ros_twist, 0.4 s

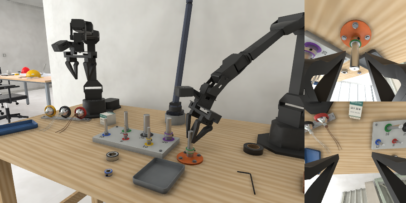R 308 -287 240, 0 -2 -100, 0 100 -2, 66. L 325 186 75, 28 -33 -90, 76 65 0, 38. Camera 929 377 326, -86 -47 -22, -48 88 -1

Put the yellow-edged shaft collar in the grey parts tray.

right_twist: {linear: {x: 0.000, y: 0.000, z: 0.000}, angular: {x: 0.00, y: 0.00, z: 0.00}}
right_gripper: {position: 0.066}
left_twist: {linear: {x: 0.004, y: -0.032, z: 0.135}, angular: {x: 0.09, y: 0.07, z: -0.06}}
left_gripper: {position: 0.038}
